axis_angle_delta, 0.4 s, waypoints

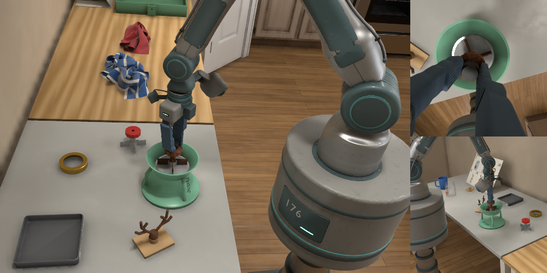R 279 -373 173, 0 0 -100, -94 -34 0, 26. Base. Camera 870 352 920, -55 -57 -61, -77 63 10

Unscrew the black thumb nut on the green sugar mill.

position: 0.0 0.1 0.1; rotation: -0.28 -0.39 0.88 1.1; gripper: 4.0
base: 0.0 0.0 0.0
